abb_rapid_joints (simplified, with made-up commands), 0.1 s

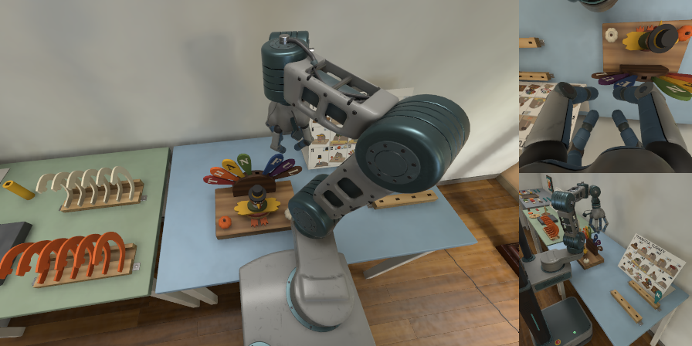R joints 6 -42 -22 119 54 79 -63, 437 12 293, 8 -13 -99, 71 71 -4, 41, tips 0 -30 158, 31 0 158, 0 30 158, -31 0 157. Torso joints 580. Base. Head -7 54. Camera 12 153 742, 58 -8 -81, -13 -99 0
MoveAbsJ [6.3,-41.8,-22.0,119.1,53.5,79.4,-62.6], v10, fine, tool0;
g_MoveTo 41.3;
Set_thumb [0.0,-30.2,157.7];
Set_index [30.6,0.0,157.6];
Set_middle [0.0,30.1,157.5];
Set_ring [-30.6,0.0,157.4];
Set_torso [579.6];
Set_base [0.0,0.0,0.0];
Set_head [-7.5,54.1];

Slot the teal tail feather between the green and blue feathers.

MoveAbsJ [14.2,-38.5,-24.0,122.8,42.8,76.1,-62.7], v400, fine, tool0;
g_MoveTo 41.2;
Set_thumb [0.0,-30.3,157.7];
Set_index [30.7,0.0,157.5];
Set_middle [0.0,30.0,157.6];
Set_ring [-30.8,0.0,157.4];
